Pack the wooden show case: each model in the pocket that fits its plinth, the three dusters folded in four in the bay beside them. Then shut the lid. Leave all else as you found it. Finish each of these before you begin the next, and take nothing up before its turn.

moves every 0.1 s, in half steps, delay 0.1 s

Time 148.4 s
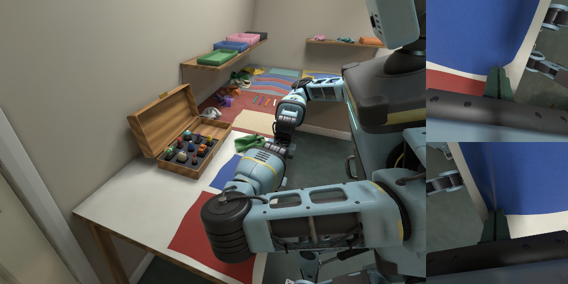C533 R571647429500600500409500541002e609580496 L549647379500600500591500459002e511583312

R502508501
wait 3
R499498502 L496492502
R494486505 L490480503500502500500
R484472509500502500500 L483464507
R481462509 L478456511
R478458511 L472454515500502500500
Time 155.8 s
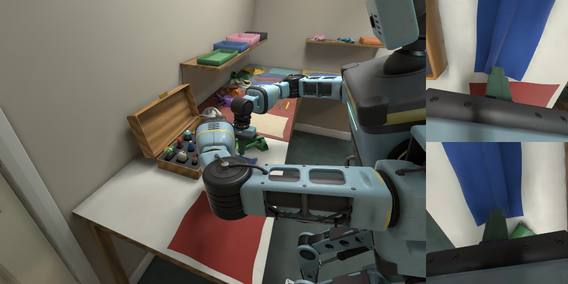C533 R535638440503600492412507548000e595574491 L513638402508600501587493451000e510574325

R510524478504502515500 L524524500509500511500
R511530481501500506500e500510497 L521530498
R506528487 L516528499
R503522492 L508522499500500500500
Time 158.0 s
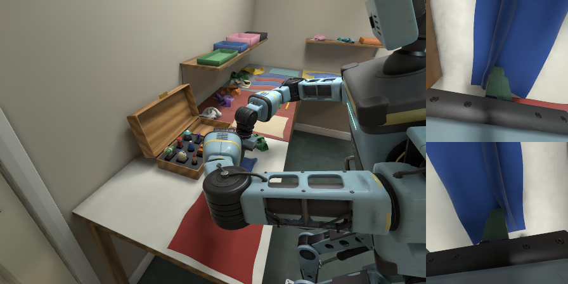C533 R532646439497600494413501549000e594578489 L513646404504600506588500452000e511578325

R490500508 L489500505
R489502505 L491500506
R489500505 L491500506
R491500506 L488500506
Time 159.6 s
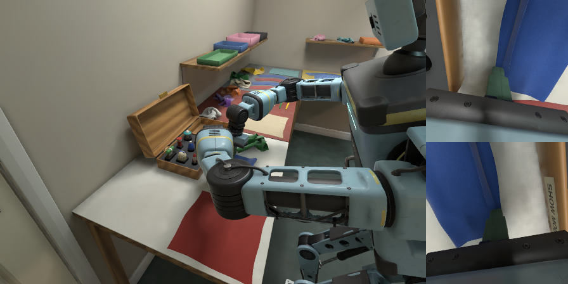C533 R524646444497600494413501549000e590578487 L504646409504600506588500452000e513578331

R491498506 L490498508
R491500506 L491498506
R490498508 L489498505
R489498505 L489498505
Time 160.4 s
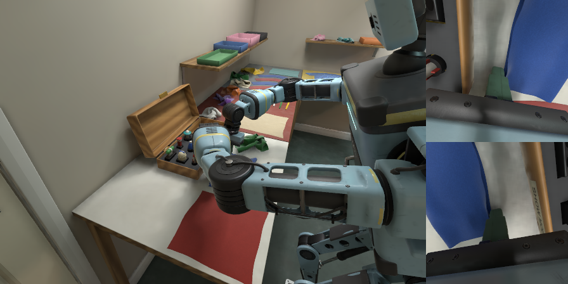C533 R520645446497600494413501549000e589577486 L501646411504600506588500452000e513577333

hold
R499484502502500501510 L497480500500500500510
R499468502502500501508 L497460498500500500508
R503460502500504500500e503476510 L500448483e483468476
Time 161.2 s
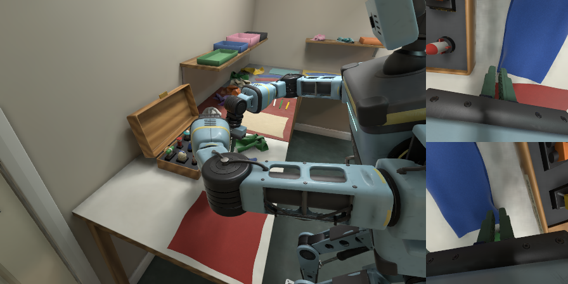C533 R522636446496600495419500558013e591573489 L501634404503600506588500453011e508571323

R512494501501536498504 L510482429496498502503
R516496499501538498500 L511482425496498502500
R516496499501538498504 L511482425497496500503
R516498499501536498500 L511484425497496500500e494484432
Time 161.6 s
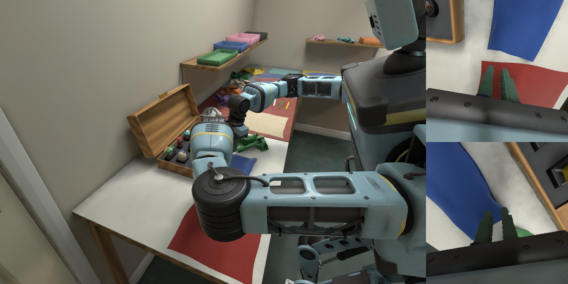C533 R525635446496600497438500579021e592574490 L503630388501600504589501455017e506569308

R516498499500536500503 L510484426494498501500
R518500498500536500500 L510482426494498501500
R517502500501536498504e508498506 L512484428497496500505
R516502499500536497500e505498503 L512490430497496500500
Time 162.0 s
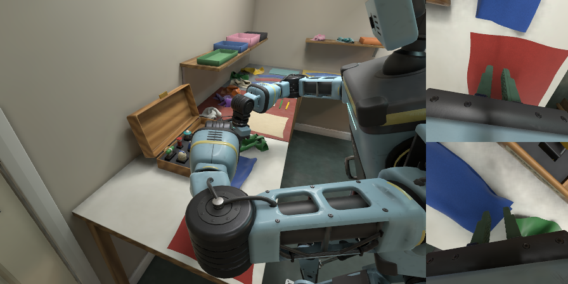C533 R529635446495600498462500592028e595574491 L506626373500600501590501457022e506566293

R515504496500536497503e506502502 L512496430497498500503
R517506497500536497500 L513502433498498499500
R516508499500536497503 L513508436498498499504
R514508498501538498500 L514510439500498500500
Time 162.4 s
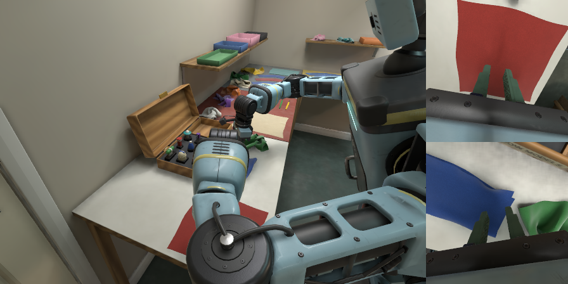C533 R532636445497600499488500599034e596575492 L509626358500600500591500459029e509565279

R514508498501538498503 L515508440500496500503
R514510498500536497500 L514508439
R514512498498536499504 L514508439498498499503
R514512498498536499500 L514510439498498499500
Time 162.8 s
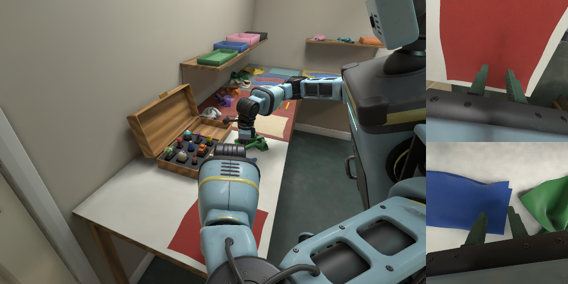C533 R535638445498600500516500599041e598577492 L512627345499600501592501461035e514565266

R513512499500536497500 L514508439500498500500
R511512498501532498500 L512508445500498500500
R510510497500528500503 L510506454500498500503
R508508499498520499500 L508506464
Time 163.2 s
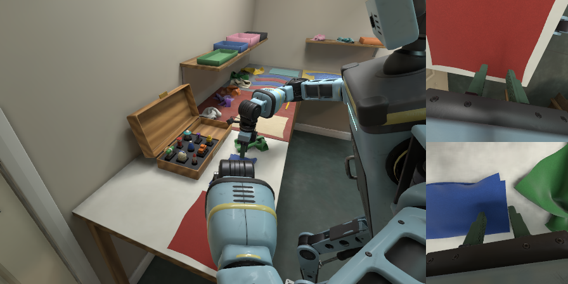C533 R538641444499600501540500592044e600580492 L515629332500600500592501462038e521564255

R504504501498514499500 L506504475
hold
R500502500
L500500500
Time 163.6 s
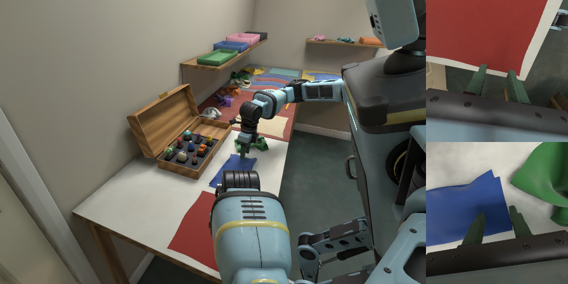C533 R538641444499600500548501588044e600580492 L516630328500600500593500462038e524564252

hold
R500502497501500498496
R495512494501502498500
R492524490
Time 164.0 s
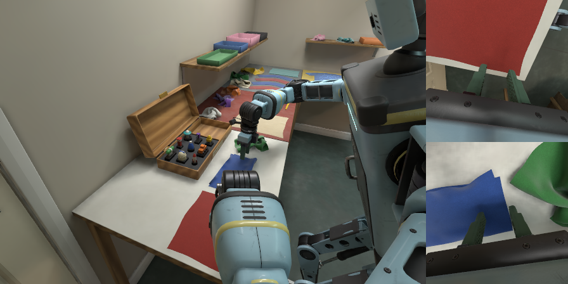C533 R538642444500600500548500588040e599581491 L516630328500600500593500462038e524564252

R494528491
R498524496
R499516502
R502512501
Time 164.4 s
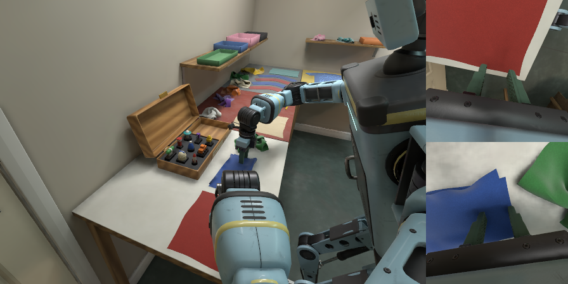C533 R537647442500600500549500587040e598583490 L516630328500600500593500462038e524564252

hold
R502510501 L499500502
R502508501
hold
hold
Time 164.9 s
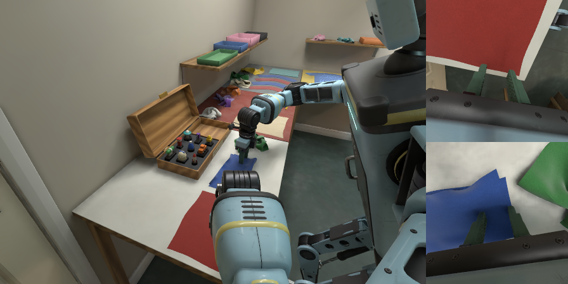C533 R537647442500600501549500587040e598583490 L516630328500600500593500462038e524564252

hold
R499506502
R499506502500500500490
R500508500500500500490
R500508500500500500490
R501506498498500499490
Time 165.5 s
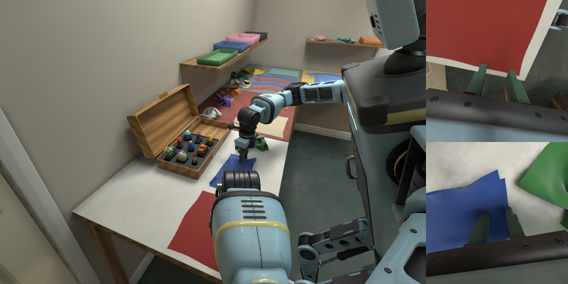C533 R537647442500600501549499587026e598583489 L516630328500600500593500462038e523564252

R501506498498500499490
R501508498500500500490
R500508500500500500492
R500506500500500500494
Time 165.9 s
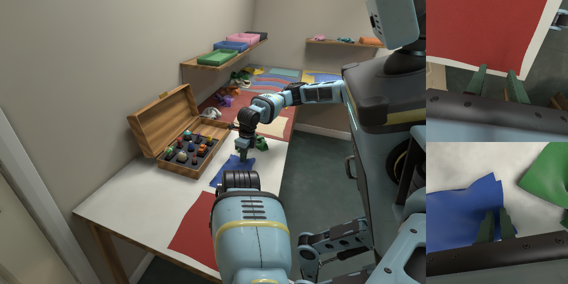C533 R537647442500600501549499587009e598583489 L516630328500600500593500462038e524564252

hold
R503508500
hold
R503508500498500499500
hold
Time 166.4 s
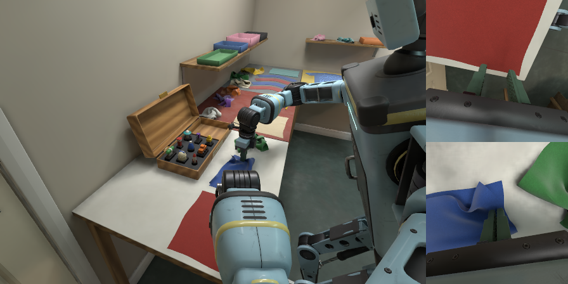C533 R537647442500600501549499587003e598583489 L516630328500600500593500462038e524564252

hold
hold
hold
hold
R503506500
hold
R503508500
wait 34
R503506500500500500509
R503504500
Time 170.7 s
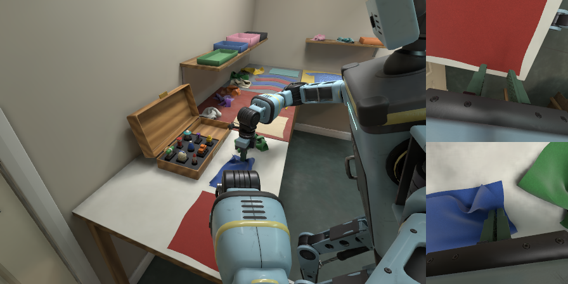C533 R537647442500600501549499587010e598583489 L516630328500600500593500462038e524564252

hold
hold
R502506501498500499510
hold
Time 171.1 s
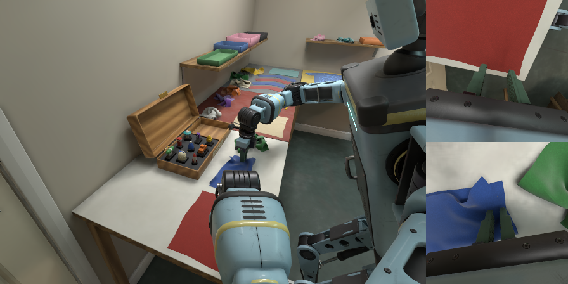C533 R537647442500600500549500587022e598583489 L516630328500600500593500462038e524564252

R502504501
hold
R502504501501500498510
hold
R502502501500500500500
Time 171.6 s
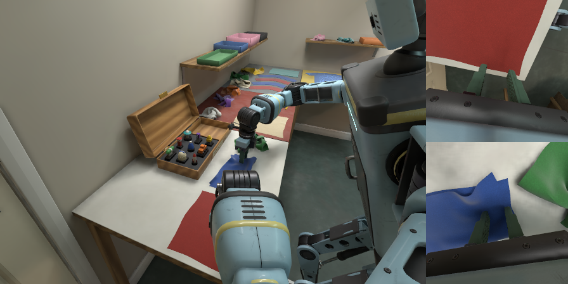C533 R537647442500600501549499587032e598583489 L516630328500600500593500462038e524564252

hold
R500504503500500500508
hold
hold
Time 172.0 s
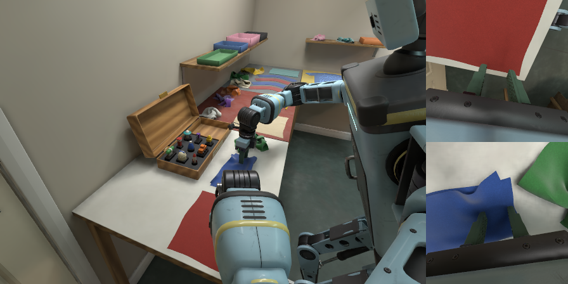C533 R537647442500600501549499587040e598583489 L516630328500600500593500462038e524564252

R500502500
hold
hold
R502504501
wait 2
R500498500
R502492501
R502486504
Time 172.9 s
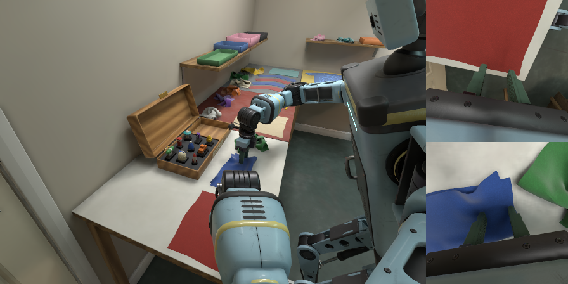C533 R537646442500600501549499587040e598583490 L516630328500600500593500462038e524564252

R504486508
R503492507
hold
hold
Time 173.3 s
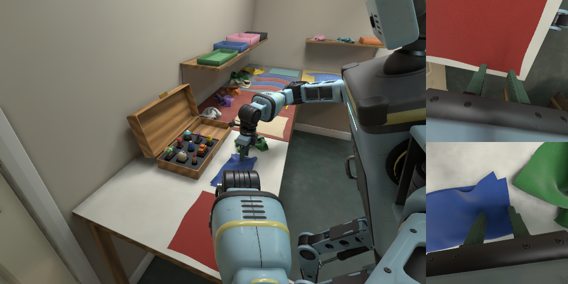C533 R538644444500600501549499587040e599582490 L516630328500600500593500462038e524564252

hold
R500502503
R501508508
R503516510497500500500
R504520505
R502518501
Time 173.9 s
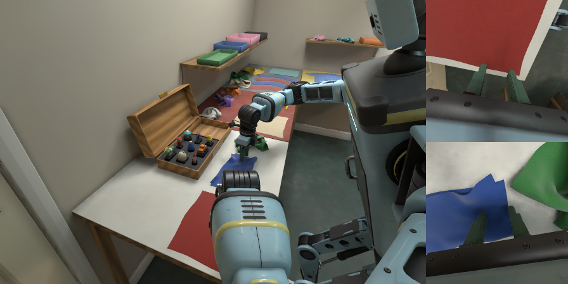C533 R538646445500600500549500587040e601583491 L516630328500600500593500462038e524564252

R500514500
hold
R500510500
hold
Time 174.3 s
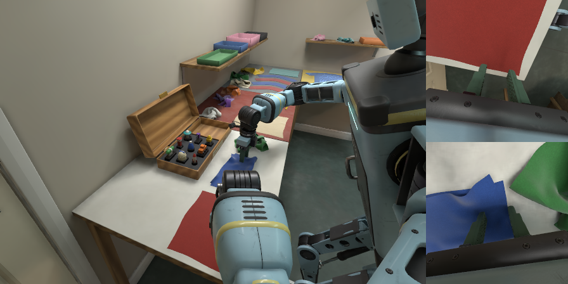C533 R538647445500600500549500587040e600583491 L516630328500600500593500462038e524564252

R500508500
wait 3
R500508497
R498508496500500500496
R496508492
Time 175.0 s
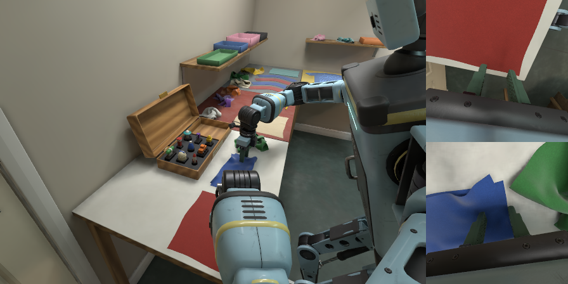C533 R538647445500600500549500587040e600583491 L516630328500600500593500462038e524564252

R496508492500498500492
R496508492
R497508493498500499492
R497508490
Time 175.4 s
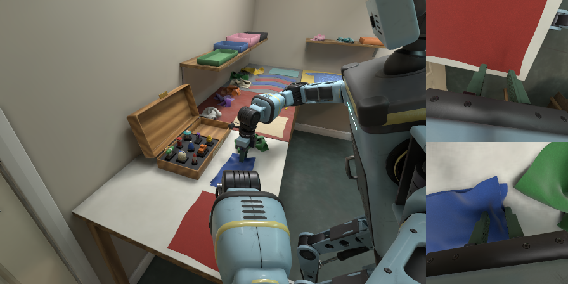C533 R537647443500600500548500588023e599584490 L516630328500600500593500462038e524564252

R497508490500500500493
R496508488
R497508490500500500493
R499508494500500500493
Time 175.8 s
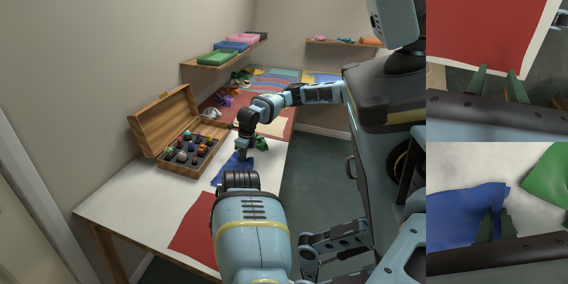C533 R536647441499600500548501588009e597584489 L516630328500600500593500462038e524564252

hold
hold
R501508498500500497500
hold
